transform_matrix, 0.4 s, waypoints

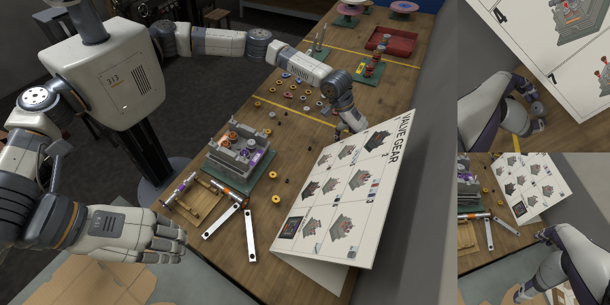R 563 -284 252, 0 0 -100, 76 65 0, 96, tips 15 -12 123, 21 106 124, 4 106 125, -13 107 122, -28 104 102. L 768 357 22, 0 0 -100, -100 0 0, 36, tips 15 -21 125, 24 -72 125, 6 -73 126, -10 -40 66, -22 -39 59. Camera 765 -271 657, -40 44 -80, 80 60 -6
right matrix: -0.648 0.761 -0.002 0.563 0.761 0.648 0.000 -0.284 0.001 -0.001 -1.000 0.252; gripper: 0.096; thumb: 0.015 -0.012 0.123; index: 0.021 0.106 0.124; middle: 0.004 0.106 0.125; ring: -0.013 0.107 0.122; little: -0.028 0.104 0.102
left matrix: -0.001 -1.000 0.000 0.768 -1.000 0.001 0.002 0.357 -0.002 0.000 -1.000 0.022; gripper: 0.036; thumb: 0.015 -0.021 0.125; index: 0.024 -0.072 0.125; middle: 0.006 -0.073 0.126; ring: -0.010 -0.040 0.066; little: -0.022 -0.039 0.059

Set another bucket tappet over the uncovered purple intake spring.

right matrix: -0.648 0.762 -0.001 0.563 0.762 0.648 0.000 -0.285 0.001 -0.001 -1.000 0.252
left matrix: -0.001 -1.000 0.000 0.768 -1.000 0.001 0.002 0.357 -0.002 0.000 -1.000 0.023; gripper: 0.024; thumb: 0.015 -0.028 0.124; index: 0.024 -0.067 0.126; middle: 0.006 -0.067 0.125; ring: -0.010 -0.040 0.065; little: -0.021 -0.039 0.060
